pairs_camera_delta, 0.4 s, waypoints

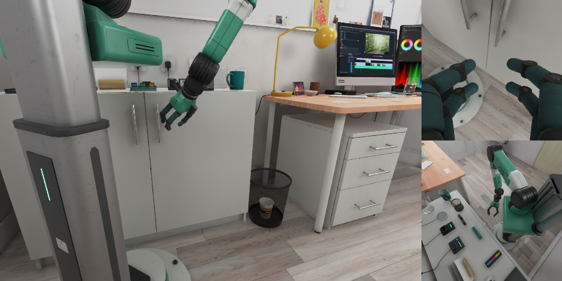R -147 -71 749, -50 56 66, 60 -33 73, 40, tips 18 -28 147, 18 28 146, -18 28 146, -18 -28 146. Camera 852, 1 -96 -30

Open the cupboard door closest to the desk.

position x=-24 y=+3 z=+3 rotation rx=+9.3 ry=+8.6 rz=+17.7 grip=-1 thumb thumb_x=+0 thumb_y=+0 thumb_z=+0 index index_x=+0 index_y=+0 index_z=+0 middle middle_x=+0 middle_y=+0 middle_z=+0 ring ring_x=+0 ring_y=+0 ring_z=+0
